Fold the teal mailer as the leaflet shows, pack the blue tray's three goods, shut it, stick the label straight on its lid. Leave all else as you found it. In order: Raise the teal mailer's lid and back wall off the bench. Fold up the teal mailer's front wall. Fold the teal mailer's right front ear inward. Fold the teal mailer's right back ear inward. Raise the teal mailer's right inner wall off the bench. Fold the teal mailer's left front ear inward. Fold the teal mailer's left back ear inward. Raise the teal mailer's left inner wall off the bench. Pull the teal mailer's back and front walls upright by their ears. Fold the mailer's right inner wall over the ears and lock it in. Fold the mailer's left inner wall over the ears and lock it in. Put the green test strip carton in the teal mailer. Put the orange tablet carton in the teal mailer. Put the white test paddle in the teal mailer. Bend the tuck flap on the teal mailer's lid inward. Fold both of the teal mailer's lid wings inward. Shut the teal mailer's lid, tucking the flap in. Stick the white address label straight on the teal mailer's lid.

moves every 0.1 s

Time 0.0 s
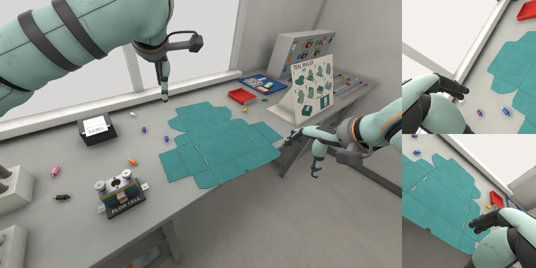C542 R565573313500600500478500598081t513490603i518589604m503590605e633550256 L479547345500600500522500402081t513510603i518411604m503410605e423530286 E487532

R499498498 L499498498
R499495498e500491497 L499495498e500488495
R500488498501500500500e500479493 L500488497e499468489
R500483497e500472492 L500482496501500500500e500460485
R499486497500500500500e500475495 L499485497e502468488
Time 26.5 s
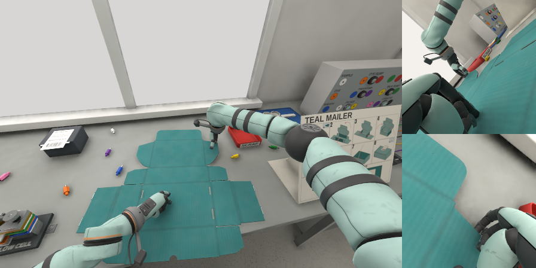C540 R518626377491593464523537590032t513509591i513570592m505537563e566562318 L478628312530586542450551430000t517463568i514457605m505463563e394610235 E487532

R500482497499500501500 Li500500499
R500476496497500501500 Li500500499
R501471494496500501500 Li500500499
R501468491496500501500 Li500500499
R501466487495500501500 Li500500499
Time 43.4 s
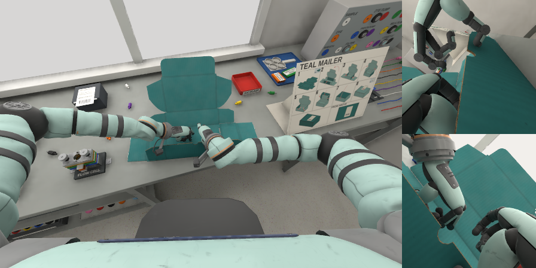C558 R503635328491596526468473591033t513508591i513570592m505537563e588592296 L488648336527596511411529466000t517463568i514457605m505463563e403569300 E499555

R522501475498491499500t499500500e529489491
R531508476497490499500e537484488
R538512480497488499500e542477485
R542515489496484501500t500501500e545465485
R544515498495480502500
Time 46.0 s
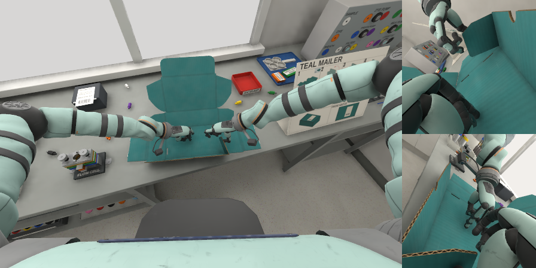C558 R516636328483598494404485523032t513509591i513570592m505537563e591543310 L488648336527596511410529466000t517463568i514457605m505463563e403569299 E499555

R482502486499486499500 Li499497500
R488502489500490500500 Li499497500
R495501495500494501500 Li499497500
R507497505500497502500t499500500 Li499497500
R520493514499498504500e518503493 Li499497500
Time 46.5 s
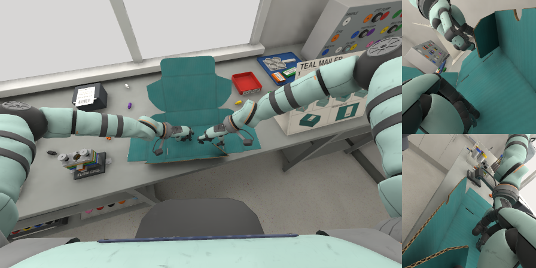C558 R511636324485598490401485503032t513509591i513570592m505537563e585543312 L488648336527596511411529466000t517463568i514457605m505463563e403569299 E499555

R532494515499498506500e529507488 Li499498500
R538497514502499507500e532508485
R531497521511501508500e535514481
R521496530519503510500e533522479
R518497533523505510500
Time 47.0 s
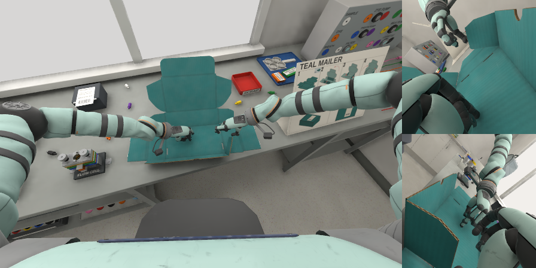C558 R525634334472596500404472499032t512509591i513570592m505537563e602550304 L488648336527596511411529466000t517463568i514457605m505463563e402569299 E499555

R518496534525505510500
R518496534525505510500t501500500
R517498534524506509500
R514504537522505509500
R509512539519504508500
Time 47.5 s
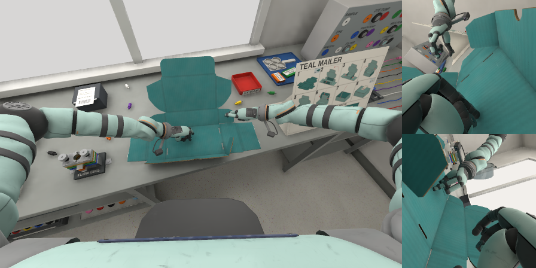C558 R535633354458580544410457492032t513509591i513570592m505537563e611569292 L488648336527596511410529466000t517463568i514457605m505463563e402569300 E499555

R502523538511503504500
R493529534504502501500
R483519519
R478504503
R482493492498503497500 Li499497500
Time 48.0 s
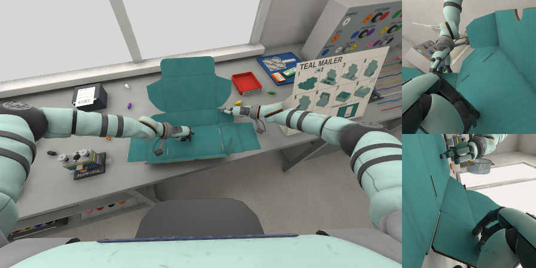C558 R531643369456570555412454488032t513509591i513570592m505537563e599582296 L488648336527596511411529466000t517463568i514457605m505463563e403569299 E499555

R488487486495504494500
R490485482493502491500
R488486481492499489500
R483487482491497489500
R479488484491496489500t500501500
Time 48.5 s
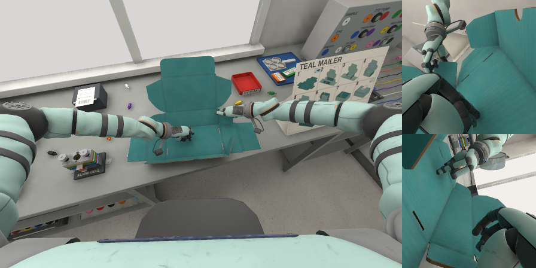C558 R524637360470583547405468495032t513508591i513570592m505537563e602566300 L488648336527596511410529466000t517463568i514458605m505463563e402569299 E499555

R476491488492495489500
R473494492492495490500
R473498497492498491500 Li499497500
R473501502493500492500
R476503505494501493500t499500499
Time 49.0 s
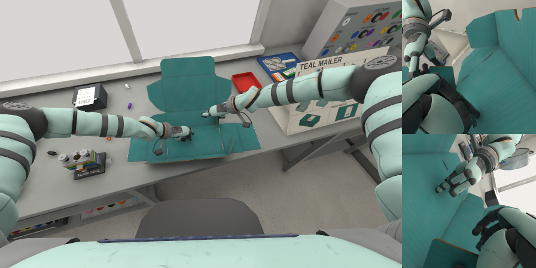C558 R511635356483593533401485493032t513509591i513570592m505537563e585550312 L488648336527596511410529466000t517463568i514457605m505463563e403569299 E499555

R480505507495502495500
R486505506497501497500
Li500497500
R509495495502497502500 Li500497500
R523490490506495504500 Li500498500
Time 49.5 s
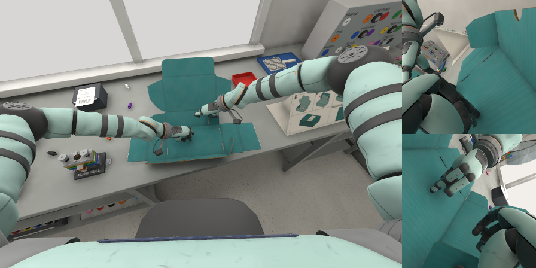C558 R508636357487595529401488493032t512509591i513570592m505537563e578548315 L488648336527596511411529466000t517463568i514456606m505463563e403569299 E499555

R535491492508495505500
R542495494507496505500 Li499498500
R546498489500499503500t501500500 Li499498500
R549499482493503500500 Li499498500
R549499479490505498500
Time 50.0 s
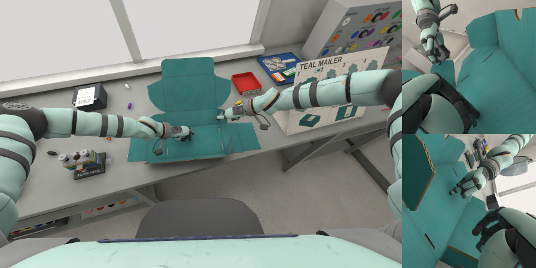C558 R530634351481592533402483490032t513509591i513570592m505537563e601548304 L488648336527596511410529466000t517463568i514457605m505463563e402569299 E499555

R549500479489505498500
R549503480489505498500
R548510483489504498500
R541525491493503498500 Li500498500
R530536497497501499500 Li500498500
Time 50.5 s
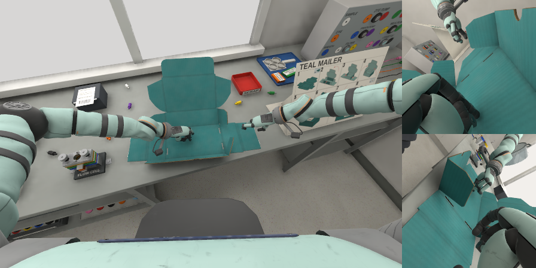C558 R556640341486597519401485501032t513509591i513570592m505537563e612546296 L488648336527596511411529466000t517463568i514457605m505463563e403569300 E499555

R516525500 Li500498500
R505508500 Li500498500
Li499497500
Li499497500
Li499497500
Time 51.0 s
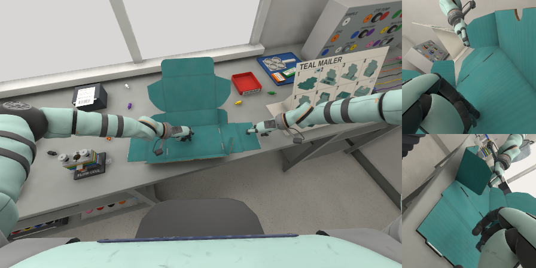C558 R560646341486597518401486501032t513509591i513570592m505537563e612551295 L488648336527596511410529466000t517463568i514457605m505463563e403569299 E499555

Li499497500
R499499501 Li499497500
R498499501 Li499497500
Li499497500
Li499497500
Li499497500
Li499497500
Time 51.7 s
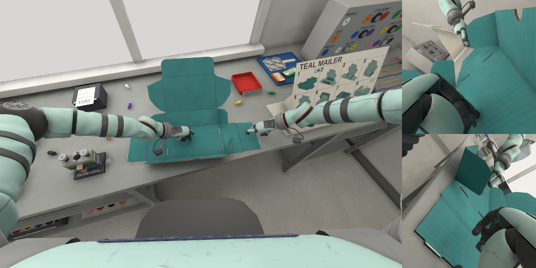C558 R560646341486597518401486501032t513509591i513570592m505537563e612551296 L488648336527596511410529466000t517463568i514457605m505463563e403569299 E499555

R499503500497498499500 Li499497500
R497511499492495497500 L498510500i499497500
R495513499492495497500 L498511500i499497500
R494507500496497498500 Li499497500
R493502500 Li499497500
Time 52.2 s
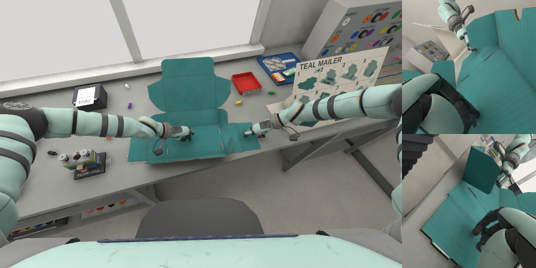C558 R558651341489599508401489495032t513509591i513570592m505537563e606553301 L488648336527596511411529466000t517463568i514457605m505463563e403569300 E499555

R492501499 Li500498500
R493501499
Li500498500
Li499497500
Li499497500
Li499497500
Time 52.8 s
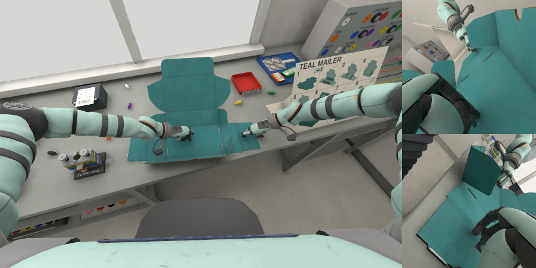C558 R556651340489599508401490495033t512508591i513570592m505537563e605552302 L488648336527596511411529466000t517463568i514457605m505463563e402569300 E499555

R497500500500500506500t501501500
R497497500499499515500
R498495499499498521500t500502500
R499494499499498524500
R498493500499499519500t501504500
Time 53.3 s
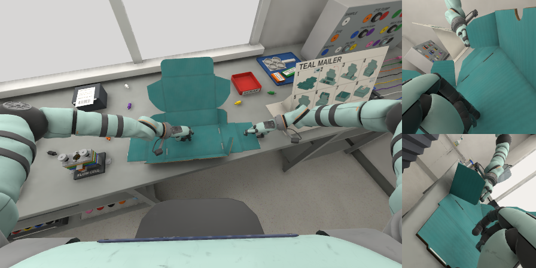C558 R556648340460592506408461493034t512507591i513570592m505537563e608561297 L487648336527596511411529466000t517463568i514458605m505463563e402569300 E499555

R495491500500500510500 Li499496500
R492487499500500502500 Li499496500
R489483499500500498500t500505499e502483502 Li499495500
R486481499500500496500t500506498
R485482499500500494500t500507498 Li499494501
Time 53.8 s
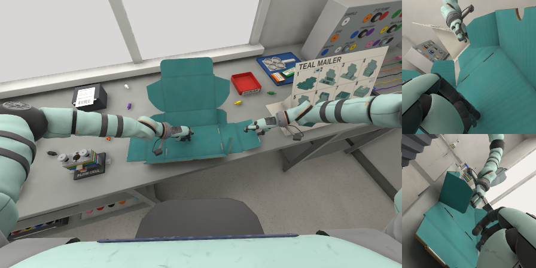C558 R554641340460592507408461494035t513506592i513570592m505537563e609557296 L487648336526596511410529466000t517463568i514459605m505463563e402569300 E499555

R484485499500501492500t499507498 Li499494501
R483488499500501491500t500507498 Li499494501
R481491499500500490500 Li499493501
R481493499500500491500 Li499493501
R484496499500500494500 Li499493501
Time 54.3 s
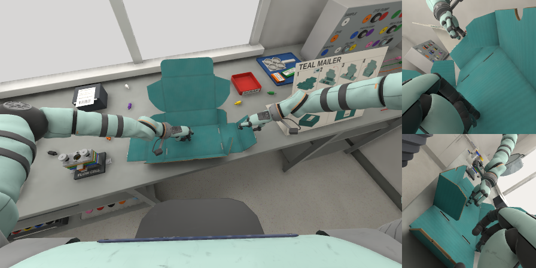C558 R548634340479597508402480495029t513512590i513570592m505537563e608544300 L487648337526596511410529466000t517463568i514458605m505463563e402569300 E499555

Li499493501
Rt499500500 Li499494501
Rt500499501 Li499494501
Rt500498501 Li499494501
Rt500498501 Li499494501
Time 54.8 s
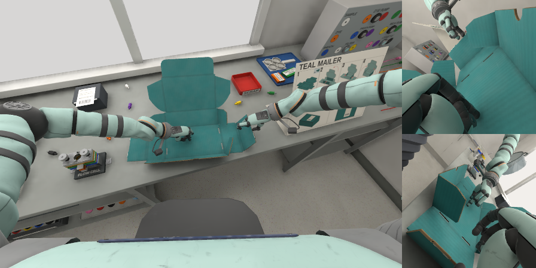C558 R548634340481598508402481495030t513511591i513570592m505537563e607543300 L487648337527596511411529466000t517463568i514457605m505463563e402569300 E499555

Rt500498501 Li499494501
Li499494501
Rt500499500 Li499494501
Li499494501
Li499494501
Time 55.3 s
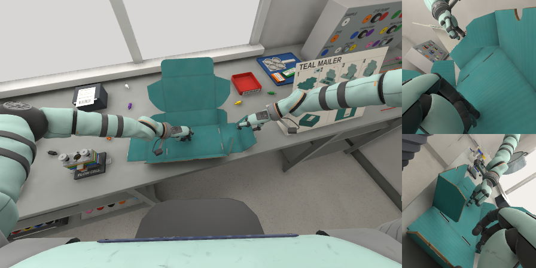C558 R548634340481598508402481495033t513508591i513570592m505537563e607543300 L487648337527596511411529466000t517463568i514457605m505463563e403569300 E499555

hold
hold
R505510501499500500500 Li499493501
R512517501499500499500 Li499493501
R514520501 Li499493501
